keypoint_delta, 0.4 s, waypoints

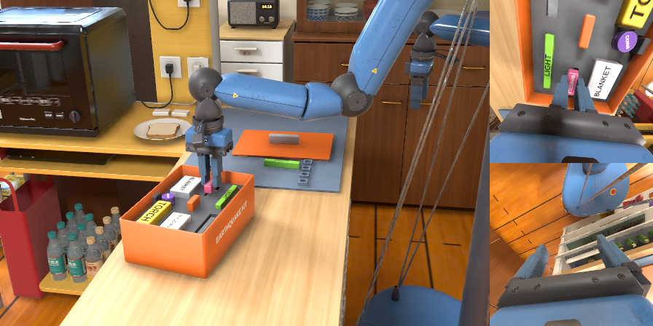R 500 586 1694, 0 100 0, -43 0 -91, 94. L -94 599 1220, 0 100 0, -93 0 36, 17. Base. Camera 707, -1 42 91, 100 3 0

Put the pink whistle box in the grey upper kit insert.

R500500500 L498509501509499496494499501 B500500500
